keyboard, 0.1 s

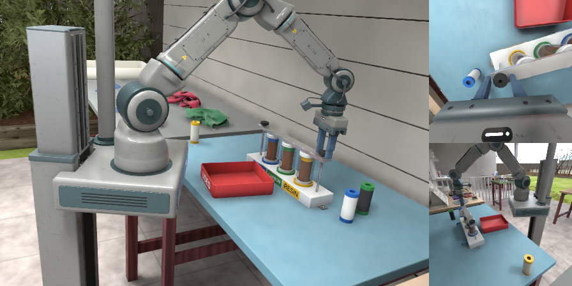R 367 380 1049, -1 100 0, -26 0 97, 42. Base. Camera 557, 3 34 94, 100 -7 0

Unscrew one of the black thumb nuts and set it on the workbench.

-
